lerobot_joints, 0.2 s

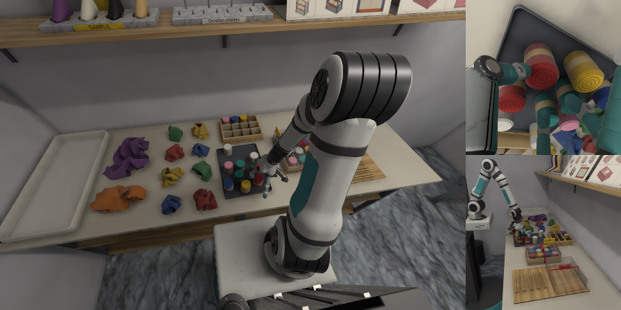R joints 15 19 139 37 24 -116, 415 -29 99, 10 22 -97, 37 89 24, 57, tips 0 -37 147, 113 -37 129, 21 30 146, -21 30 146, -113 -37 129. Torso joints 737. Base. Camera 13 175 854, 58 -9 -81, -16 -99 0
{"j1.pos": 14.5, "j2.pos": 19.4, "j3.pos": 138.7, "j4.pos": 36.7, "j5.pos": 23.8, "j6.pos": -115.8, "grip.pos": 36, "thumb_x.pos": 0.0, "thumb_y.pos": -36.6, "thumb_z.pos": 146.6, "index_x.pos": 113.2, "index_y.pos": -36.9, "index_z.pos": 128.7, "middle_x.pos": 21.3, "middle_y.pos": 29.6, "middle_z.pos": 146.4, "ring_x.pos": -21.3, "ring_y.pos": 29.9, "ring_z.pos": 146.4, "little_x.pos": -112.5, "little_y.pos": -37.0, "little_z.pos": 129.4, "t1.pos": 736.6, "forward.pos": 0.0, "left.pos": 0.0, "turn_left.pos": 0.0}

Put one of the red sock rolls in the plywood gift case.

{"j1.pos": 14.9, "j2.pos": 19.9, "j3.pos": 139.0, "j4.pos": 37.4, "j5.pos": 23.5, "j6.pos": -117.5, "grip.pos": 36, "thumb_x.pos": 0.0, "thumb_y.pos": -35.9, "thumb_z.pos": 146.6, "index_x.pos": 113.1, "index_y.pos": -36.9, "index_z.pos": 128.8, "middle_x.pos": 21.4, "middle_y.pos": 29.7, "middle_z.pos": 146.3, "ring_x.pos": -21.7, "ring_y.pos": 29.3, "ring_z.pos": 146.3, "little_x.pos": -112.7, "little_y.pos": -37.1, "little_z.pos": 129.2, "t1.pos": 736.7, "forward.pos": 0.0, "left.pos": -0.1, "turn_left.pos": 0.0}
